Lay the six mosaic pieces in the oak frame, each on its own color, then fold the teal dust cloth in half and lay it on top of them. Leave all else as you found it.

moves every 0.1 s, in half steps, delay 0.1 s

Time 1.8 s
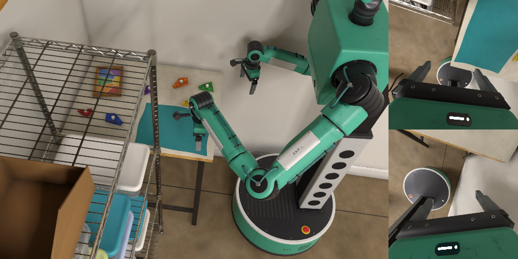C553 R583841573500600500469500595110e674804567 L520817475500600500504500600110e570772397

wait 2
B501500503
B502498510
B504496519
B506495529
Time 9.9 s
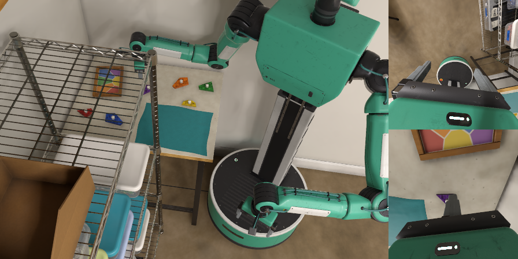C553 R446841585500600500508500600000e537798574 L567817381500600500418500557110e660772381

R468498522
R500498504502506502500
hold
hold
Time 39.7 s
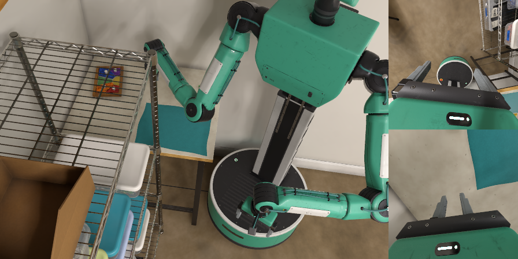C553 R476840569499600500464500407033e525793487 L567817381500600500418500557110e660772381

R627500450500564498500e518440396
R625502448498564498503
R617512452498560498500e503434416
R601522458500552496500e495440434
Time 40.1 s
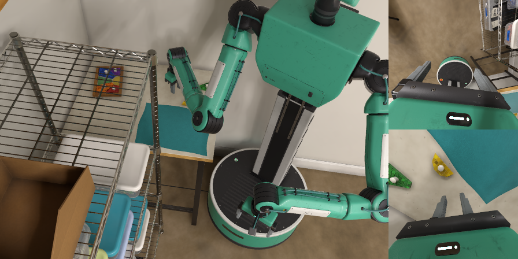C553 R502840558499600500427499432036e529782468 L567817381500600500418500557110e660772381

R564530473500532496500e495460460
R530532490500514498500
R510524500
hold
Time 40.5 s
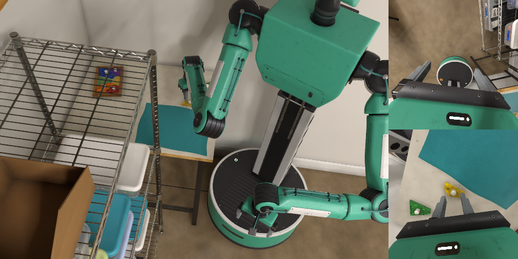C553 R513846553500600500415500448036e529777463 L567817381500600500418500557110e660772381

hold
hold
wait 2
R500502502
hold
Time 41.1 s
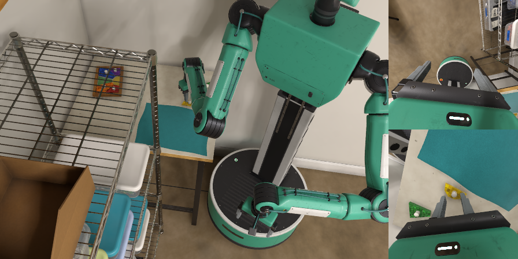C553 R513847553500600500415500448036e529777463 L567817381500600500418500557110e661772381

R500500502
hold
hold
R498508502
R498518502500500500494
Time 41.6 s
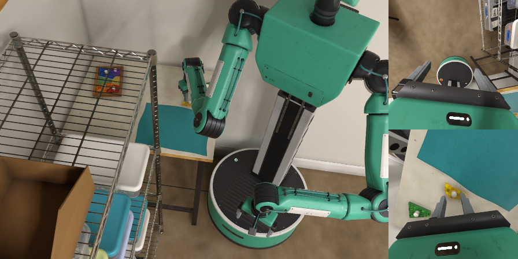C553 R513847553500600500415500448036e529777463 L567817381500600500418500557110e660772381

R498526502
R500530500500500500482
R500526500
R500518502
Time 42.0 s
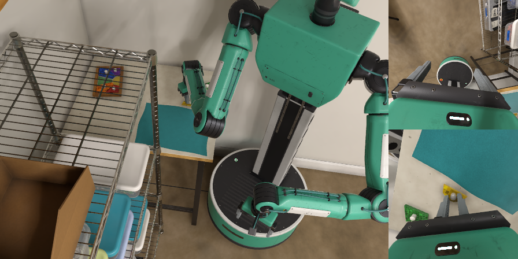C553 R512852553500600500415500448018e529778464 L567817381500600500418500557110e660772381

R500508502
R500504502500500500482
hold
hold
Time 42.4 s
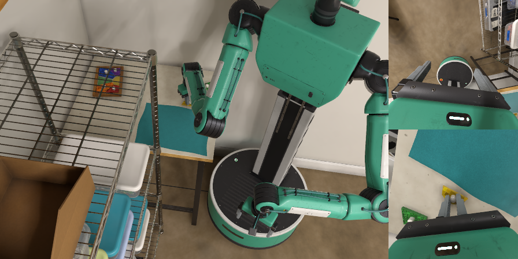C553 R512854553500600500415500448015e529779465 L567817381500600500418500557110e661772381

hold
R502502502
R502488502
R500470502e500494492
R488440504500494500500e492490492
R472426510500484500500e484492500
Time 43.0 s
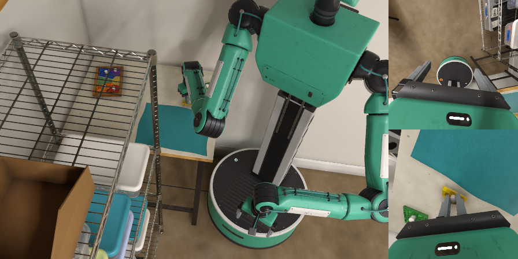C553 R512851553500600500415500448015e529778464 L567817381500600500418500557110e660772381

R434444527500464500500e476510524
R399474542500444500500e473532550
R379494548498432500500e469544566
R373498548498430502500e465542575
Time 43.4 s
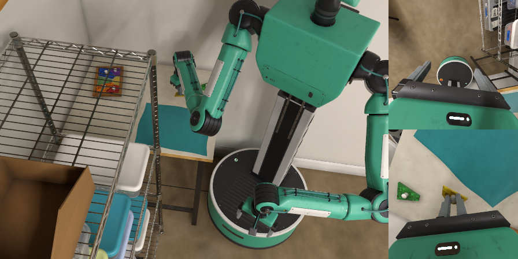C553 R496840559501600500435501424015e523783473 L567817381500600500418500557110e661772381

R375500548500430502500e463538579
R373498548500430502500e461534585
R375498546500430502500e457528591
R373498546498430502500e453520595
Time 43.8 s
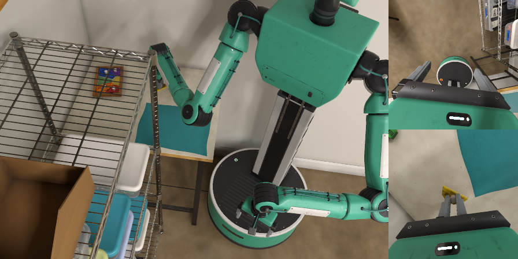C553 R470840569501600500479500402015e514790491 L567817381500600500418500557110e661772381

R375500548498430504500
R375498548500430504500
R373498548500430504500
R375500546500430502500
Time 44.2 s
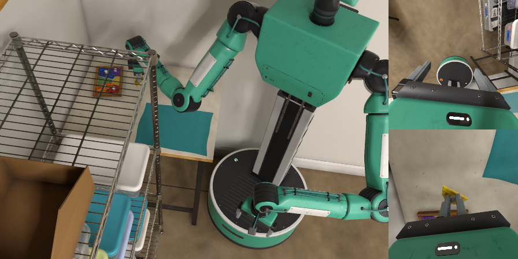C553 R447841577501600500523500403015e506792506 L567817381500600500418500557110e660772381

R389512542498438502500
R407524533498448504500
R444532519498468504500
R476532508500486504500
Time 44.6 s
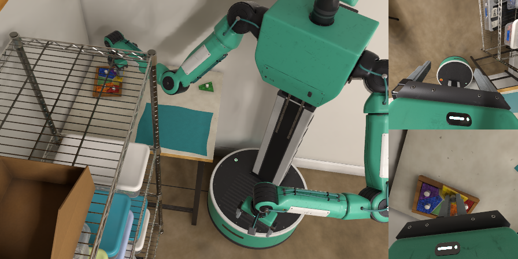C553 R422844587501600500566499425015e494787529 L567817381500600500418500557110e661772381

R496520500
hold
hold
hold
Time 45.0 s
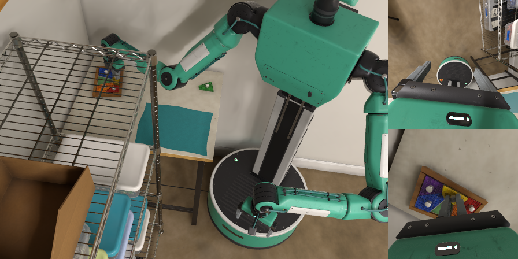C553 R420848587500600500568500426015e494787530 L567817381500600500418500557110e661772381

R502500498
R502502496
R502500496500498500500
R502500498
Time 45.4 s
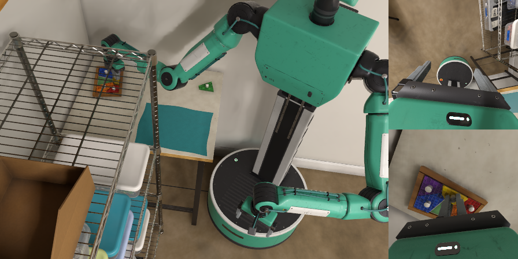C553 R420849586500600500568500427015e494787530 L567817381500600500418500557110e661772381

R502506500
R502512500
R502512502
R502506502
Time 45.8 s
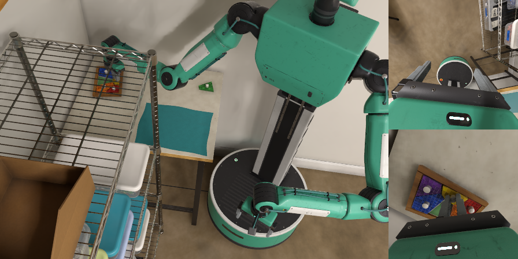C553 R420851586500600500568500427015e494787530 L567817381500600500418500557110e661772381

R502502500
R502498500500500500512
R504498500
hold
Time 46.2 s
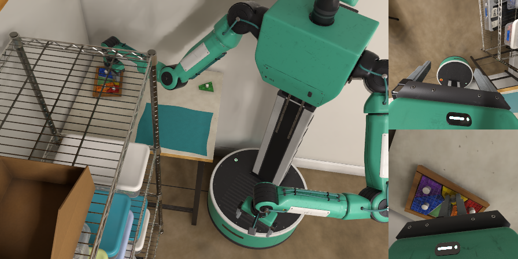C553 R420852586500600500568500427027e494787531 L567817381500600500418500557110e661772381

hold
R502494500
R502482500
R506466500500502500500
R528446500500506500500
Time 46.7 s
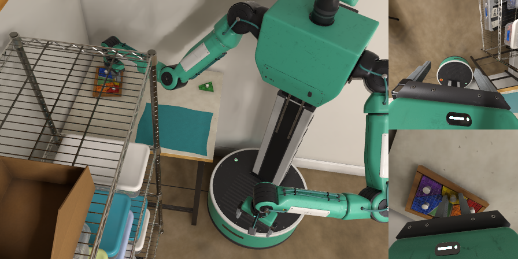C553 R420850586500600500568500427027e494787530 L567817381500600500418500557110e661772381

R554438499500512500500
R592456497500518500500
R620482494500524500503e565540445
R636498494500528500500e573540445
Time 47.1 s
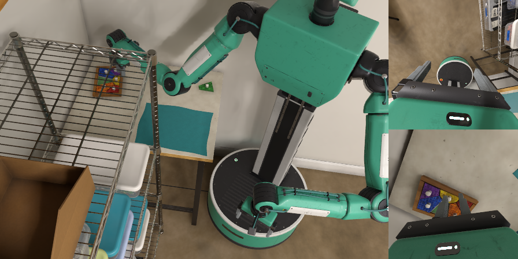C553 R430840586500600500562501422027e499790523 L567817381500600500418500557110e661772381

R638500496498530498503e571532445
R640500496498530498500e567526445
R638500496500530498500e565520447
R638500496500530498500e563516449
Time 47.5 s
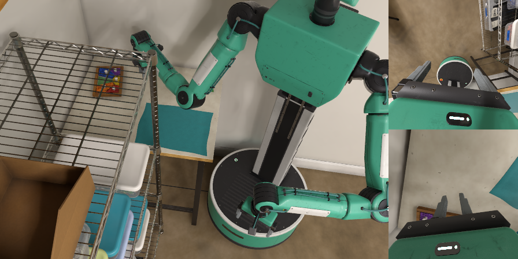C553 R458840585499600500545500411031e514797512 L567817381500600500418500557110e660772381

R638500496500530498500e561512451
R640500496500530498500e559508455
R638500494500530498503e557506457
R638500494500530498500e555502459
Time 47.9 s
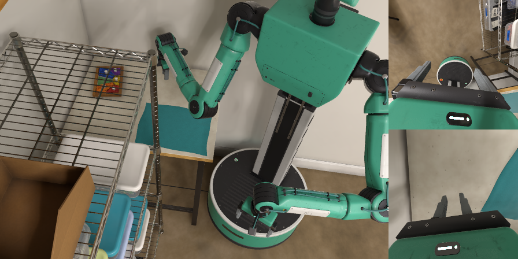C553 R489840583499600500523500403031e530800499 L567817381500600500418500557110e660772381

R636500496500528498504e551500463
R636500496500528498500e550498467
R634502496500530498500e548498471
R624510496500528500500
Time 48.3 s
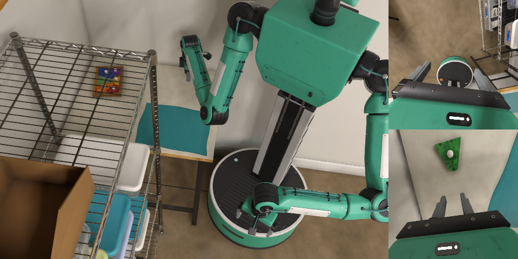C553 R517840582500600500502500400036e540800493 L567817381500600500418500557110e660772381

R606520498500522500500
R566530499498514498500
R530532500
R508522500
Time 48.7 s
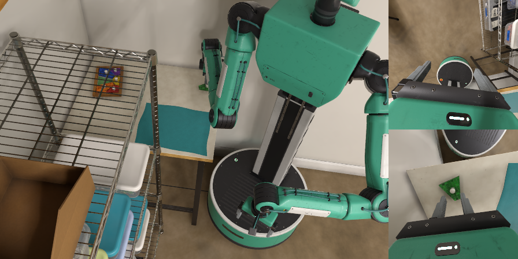C553 R535845581500600500488500401036e545800490 L567817381500600500418500557110e660772381

hold
hold
hold
R498508504
